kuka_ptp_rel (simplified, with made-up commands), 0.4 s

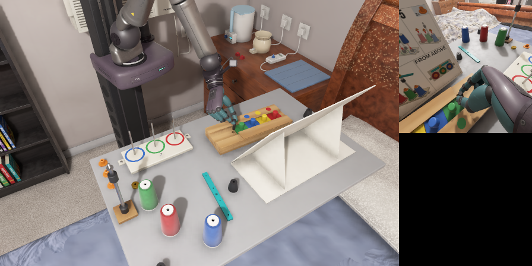R joints -15 40 14 119 75 -47 24, 544 114 86, 58 26 -77, 34 -94 -6, 3, tips 19 29 124, 20 51 126, 6 45 63, -10 43 56, -22 42 51. Torso joints 699. Base. Camera 1052 -483 754, -55 48 -68, 66 75 -1

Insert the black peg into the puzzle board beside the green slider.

PTP_REL {A1 -0.55, A2 2.30, A3 -0.38, A4 -0.56, A5 -1.55, A6 -1.17, A7 1.82}
GRIP(0.0)
SET_thumb({thumb_x -1.0, thumb_y 0.6, thumb_z -0.9})
